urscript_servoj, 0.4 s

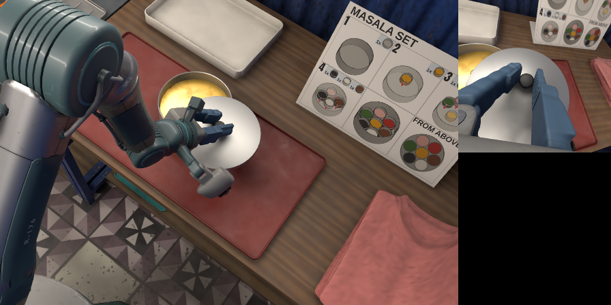R joints 4 43 127 -149 45 -7, 616 -134 150, 70 -42 -58, -51 -86 1, 25. Torso joints 282. Base. Camera 109 -280 1050, 45 11 -89, 38 -92 7
servoj([0.0730, 0.7511, 2.2109, -2.6003, 0.7929, -0.1187])
rq_move(185)
set_torso([0.282])
set_base([0.000, 0.000, 0.0000])

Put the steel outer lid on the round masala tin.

servoj([-0.0459, 0.8027, 2.0508, -2.5521, 0.6990, -0.1909])
rq_move(201)
set_base([0.000, 0.000, 0.0001])
